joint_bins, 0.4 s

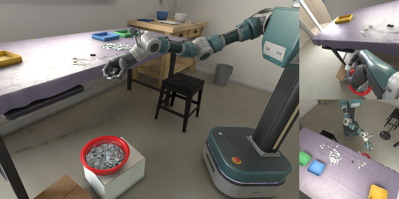R joints 61 -1 -40 50 19 -52 89, 800 93 689, 32 68 -66, 83 -54 -15, 8, tips 18 30 106, 18 61 108, 6 44 67, -10 42 60, -22 40 54. Torso joints 423. Camera 705 762 994, -9 -86 -50, -100 6 8

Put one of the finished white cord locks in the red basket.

129 128 127 126 129 128 128 11 128 128 128 128 128 128 128 128 128 128 128 128 128 128 128 98
